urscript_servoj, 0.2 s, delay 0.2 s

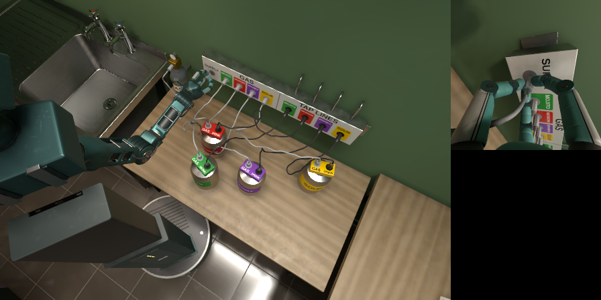R joints 60 23 76 29 -59 16, 436 -526 290, 49 -84 -23, -45 -48 75, 11, tips 0 -10 148, 17 10 150, -10 6 149. Torso joints 817. Base. Camera -354 -286 1293, 38 -15 -91, -41 -91 -2
servoj([1.0508, 0.3946, 1.3246, 0.5060, -1.0289, 0.2708])
rq_move(236)
set_thumb([0.000, -0.010, 0.148])
set_index([0.017, 0.010, 0.150])
set_middle([-0.010, 0.006, 0.149])
set_torso([0.817])
set_base([0.000, 0.000, 0.0000])

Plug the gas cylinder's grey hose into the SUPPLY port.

servoj([1.0497, 0.4462, 1.2454, 0.5162, -0.9916, 0.2526])
rq_move(180)
set_thumb([0.000, 0.023, 0.121])
set_index([-0.027, -0.016, 0.103])
set_middle([0.030, -0.020, 0.102])
set_base([0.000, 0.000, 0.0001])
